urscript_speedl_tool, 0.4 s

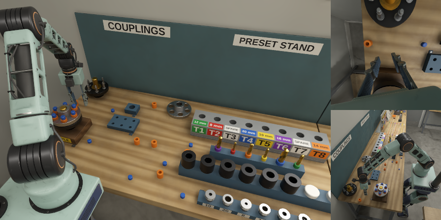R -435 726 901, 0 100 1, 100 0 4, 42. Base. Camera 797, 0 66 75, 100 1 0

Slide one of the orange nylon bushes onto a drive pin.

speedl(in_tool([0.077, -0.065, 0.015, 0.03, 0.13, -0.47]), a=5)
rq_move(178)
set_base([0.000, 0.000, 0.000])
